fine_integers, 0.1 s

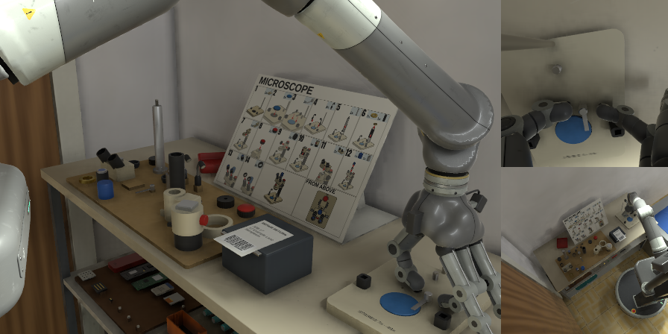R 722 -18 24, -2 -4 -100, 18 -98 4, 31, tips 0 -28 157, 30 118 163, 0 26 160, -30 122 159. Base. Camera 225 -547 473, 33 88 -34, 94 -35 1
72153,-1773,2449,30908,2800,-350,3132,0,-2843,15741,3034,11824,16260,0,2620,16049,-3034,12218,15931,0,0,0

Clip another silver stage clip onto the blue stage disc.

72150,-1766,2452,30909,2800,-351,3188,0,-2897,15755,3034,12456,15635,0,2653,16042,-3034,12518,15631,-1,0,1
